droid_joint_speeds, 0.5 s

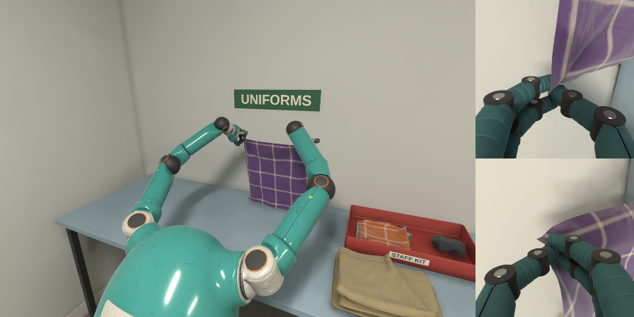R joints 145 54 -73 59 68 -71 -141, 788 -176 384, 86 -1 -52, -52 1 -86, 0, tips 0 -3 146, 12 1 147, -12 6 147. L joints 142 53 -65 60 -118 74 -141, 784 168 383, 86 0 -51, -51 0 -86, 0, tips 0 4 146, 12 -5 147, -12 -2 147. Torso joints 304. Base. Camera -442 -457 735, 84 45 -32, 46 -89 -3

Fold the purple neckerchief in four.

[-0.03, 0.26, 0.00, 0.58, 0.13, -0.29, 0.26, 1.00, 0.000, 0.000, 0.000, 0.000, 0.000, 0.000, 0.000, 0.000, 0.000, -0.08, 0.25, 0.03, 0.59, 0.15, 0.31, 0.28, 1.00, 0.000, 0.000, 0.000, 0.000, 0.000, 0.000, 0.000, 0.000, 0.000, 0.002, 0.000, 0.000, 0.000]
